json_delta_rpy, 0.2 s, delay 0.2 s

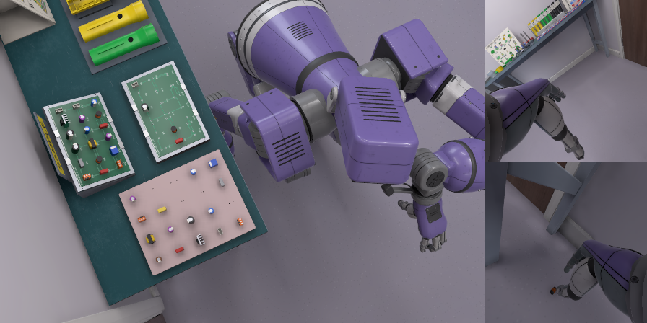R 147 -427 98, 2 -4 -100, 24 -97 4, 17, tips 15 24 124, 15 70 126, 6 44 74, -10 41 66. L 502 20 743, 0 0 -100, -100 0 0, 96, tips 15 12 123, 21 -106 124, 4 -106 125, -13 -107 122. Base. Camera 422 -422 2048, -18 11 -98, 43 90 2

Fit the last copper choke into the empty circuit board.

{"right": {"position": {"x": -5.3, "y": -3.2, "z": -15.3}, "rotation": {"roll": -0.4, "pitch": -0.1, "yaw": -6.7}}}
